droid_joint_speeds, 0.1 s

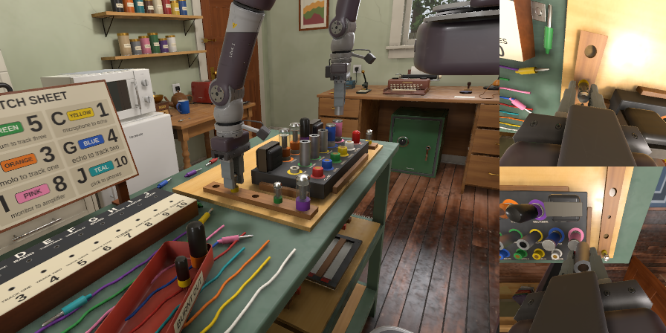R joints 9 34 32 100 1 14 -21, 405 -242 182, 0 0 -100, 20 -98 0, 28. L joints 1 72 19 66 0 23 -1, 514 201 54, 1 0 -100, 0 -100 0, 27. Torso joints 915. Base. Camera 48 767 372, 55 -75 -36, -82 -57 -6

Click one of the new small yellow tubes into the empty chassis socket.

[0.00, 0.00, 0.00, 0.00, 0.00, 0.00, 0.00, 0.81, 0.00, 0.00, 0.00, 0.00, 0.00, 0.00, 0.00, 1.00, 0.000, 0.000, 0.000, 0.00]
